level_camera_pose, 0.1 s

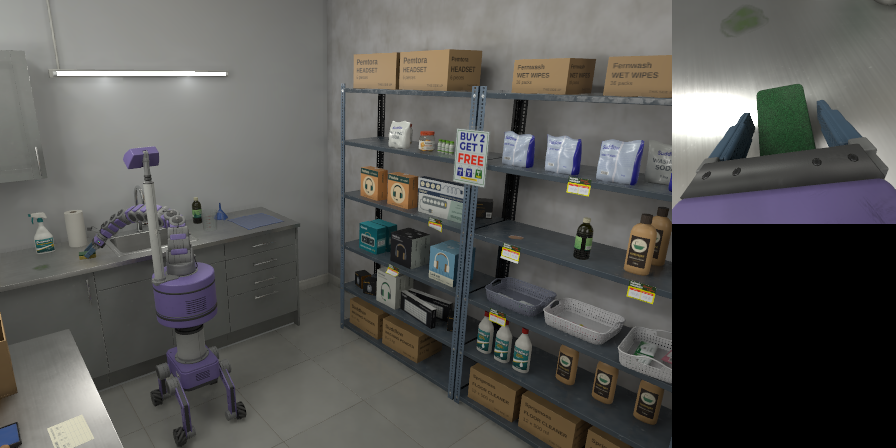R -1570 1067 2832, -64 69 -33, -46 0 89, 88. Base. Camera 2003, 0 30 96, 100 0 0
R107767958436569467454500589088 B500500500

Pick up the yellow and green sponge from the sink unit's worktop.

R108767958436569468454499589082
